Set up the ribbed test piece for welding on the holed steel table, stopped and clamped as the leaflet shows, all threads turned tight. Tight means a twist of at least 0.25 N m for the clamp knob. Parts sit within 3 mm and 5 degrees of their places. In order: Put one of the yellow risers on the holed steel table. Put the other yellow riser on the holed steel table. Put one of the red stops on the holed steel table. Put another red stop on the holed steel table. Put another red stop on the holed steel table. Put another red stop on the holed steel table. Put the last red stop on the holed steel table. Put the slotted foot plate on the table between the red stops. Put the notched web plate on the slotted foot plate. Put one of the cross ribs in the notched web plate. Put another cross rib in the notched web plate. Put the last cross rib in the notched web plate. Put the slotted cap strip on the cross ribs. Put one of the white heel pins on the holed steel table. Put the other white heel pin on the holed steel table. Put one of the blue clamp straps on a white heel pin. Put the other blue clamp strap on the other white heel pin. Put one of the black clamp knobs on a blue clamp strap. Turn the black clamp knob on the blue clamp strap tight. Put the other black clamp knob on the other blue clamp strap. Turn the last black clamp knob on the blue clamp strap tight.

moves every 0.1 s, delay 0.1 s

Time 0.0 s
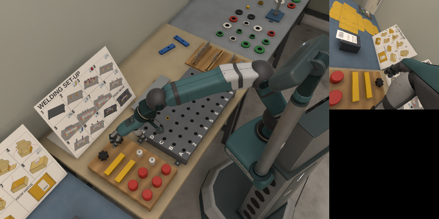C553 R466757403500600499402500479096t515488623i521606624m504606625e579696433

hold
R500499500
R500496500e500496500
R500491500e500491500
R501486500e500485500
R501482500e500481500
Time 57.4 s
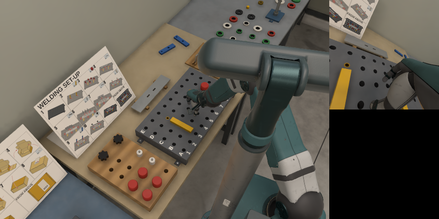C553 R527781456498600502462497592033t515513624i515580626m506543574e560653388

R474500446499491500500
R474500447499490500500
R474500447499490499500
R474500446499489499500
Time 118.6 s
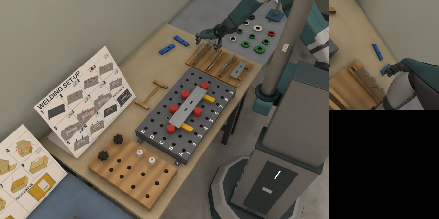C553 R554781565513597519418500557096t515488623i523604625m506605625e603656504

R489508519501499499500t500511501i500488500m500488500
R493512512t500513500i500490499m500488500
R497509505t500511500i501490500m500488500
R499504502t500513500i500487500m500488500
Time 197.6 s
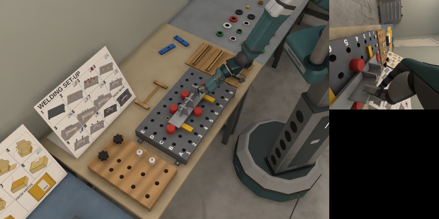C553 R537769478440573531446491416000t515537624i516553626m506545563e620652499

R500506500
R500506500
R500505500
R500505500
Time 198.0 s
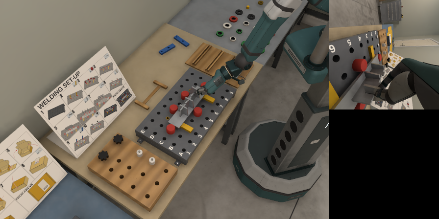C553 R537772478440573531446491416000t515537624i516553626m506545563e619654499

R500506501
R500507501501499501500
R500506501
R501505500
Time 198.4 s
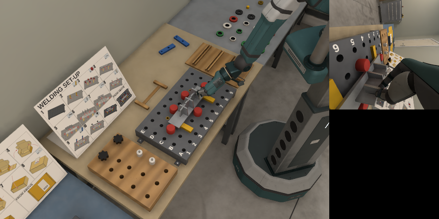C553 R537775478439573531446491416000t515537624i516553626m506545563e618656498

R501506501500500501500
R501506501501499501500
R500506501501499501500
R500505500
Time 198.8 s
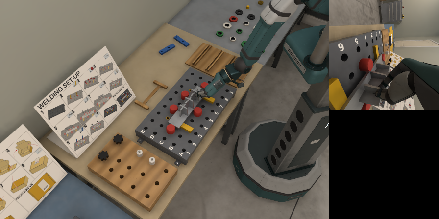C553 R537777478438572532447491416000t515537624i516553626m506545563e616658498

R501506501500500501500
hold
hold
R500502500
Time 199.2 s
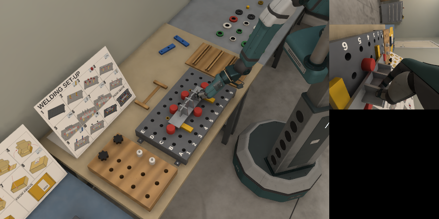C553 R538779478437571532447491416000t515538624i516553626m506545563e615660498

hold
R500500500500500500500
hold
hold
hold
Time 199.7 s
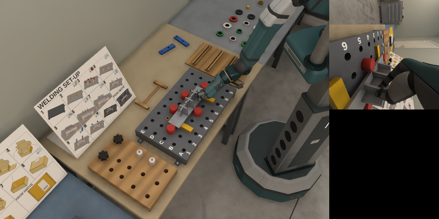C553 R537779478437571532447491415000t515538624i516553626m506545563e616660498

hold
R500500500
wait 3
Rt501508497i501492497
Rt500501500i500499500
Rt500498500i500502500
Rt500496500i499504500
Rt500493500i499509499m500499502
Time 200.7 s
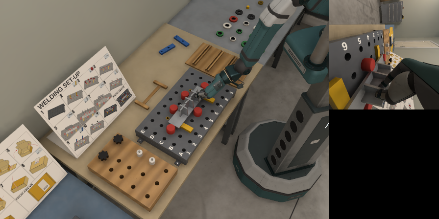C553 R537778478437571532447491415000t515536624i516554626m506545563e616660498

Rt501492500i499510498m500499505
Rt500496500i499509498m500498507
Rt501500500i499504499m500500505
R500495500t500502500i500501501m500500502
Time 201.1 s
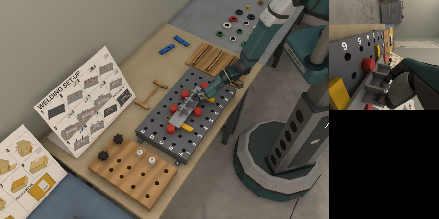C553 R537779478437571532447491415009t515529624i515563625m506543569e615660498

R501483501t500502500i500499501m500500502
R506477506500501498500t500489500i500510500m500500502
R515483519498505495500t500482500i500518500
R523495530496509492500m500500502
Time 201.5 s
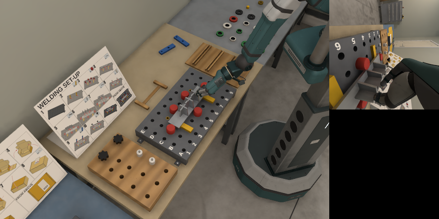C553 R540772481440573533445491417020t515522625i515572625m507544571e620653500

R526505535495511490500m500500502
R526510535495511490500i500503500m500500503
R524513532496510492500
R518514525497508494500
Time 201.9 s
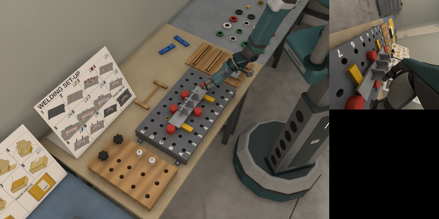C553 R552775495455582535432494427035t515513624i515581626m507543574e621649506

R510515515498505496500
R504514507
hold
hold
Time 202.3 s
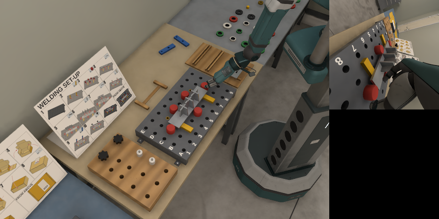C553 R554781499459584535429495430035t515513624i515581626m507543575e619651507

hold
hold
B499500499
B495500493
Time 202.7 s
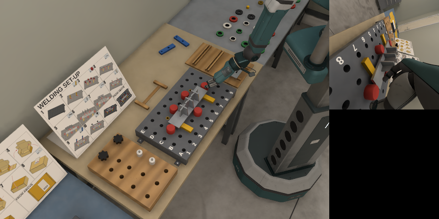C553 R554781499459584535429495430035t515513624i515581626m507543575e619651507

B489500484
B482500474
R500500500 B475501465
R500500501500501500500 B469501456
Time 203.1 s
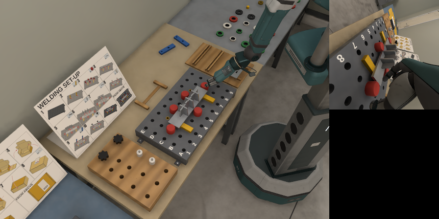C553 R556781502462584538424495435035t515513624i515581626m507543575e621651506

B463502449
B458502441
R501500500 B453503434
B449503428
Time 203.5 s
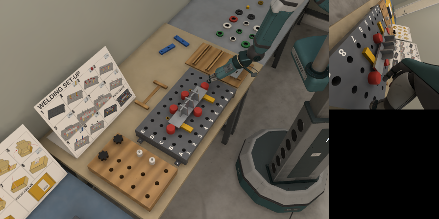C553 R560781508469584544414495449035t515513624i515581626m507543575e625651501

B445504422
R500500500 B443504418
B441504416
B441505416
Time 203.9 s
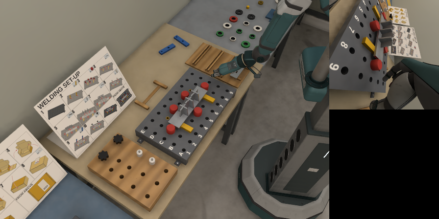C553 R568781515480584550405495470035t515513624i515581626m507543575e629651493

B441505414
B441505416
B442505419
B445504422
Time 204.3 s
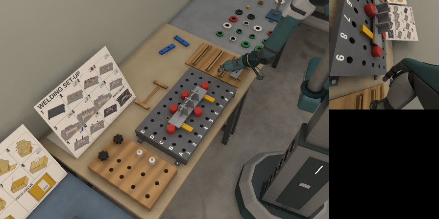C553 R576781519491584553400495492035t515513624i515581626m507543575e631651486

B448504427
B452504432
B456503437
B462503446
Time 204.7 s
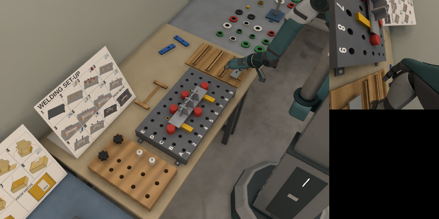C553 R586781522504584554401495515035t515513624i515581626m507543575e631651476

B467502454
R500500500500500500500 B473502463
B479501473
B486501481
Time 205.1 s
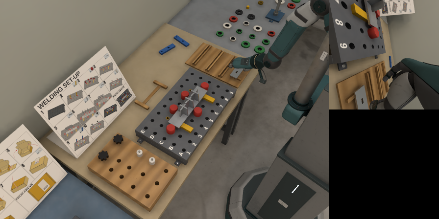C553 R590781523510584553404495526035t515513624i515581626m507543575e630651472

R500500500 B493501490
hold
hold
R504504510496504500500 B500500500
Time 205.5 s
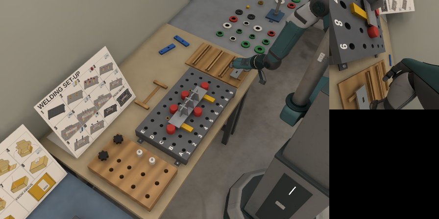C553 R590781522510584553404495527035t515513624i515581626m507543575e630651471

R507509521493509501500
R509512529490513502500
R510514532489514502500
R510513531490514502500
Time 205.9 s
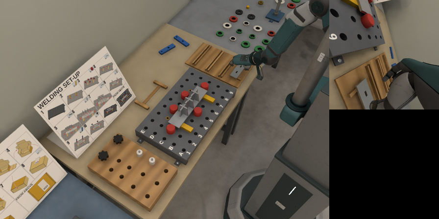C553 R594786532516591539410497543035t515513624i515581626m507543575e632655476

R510513528491513502500
R508514520494510502500
R505515513496506502500
R502511506
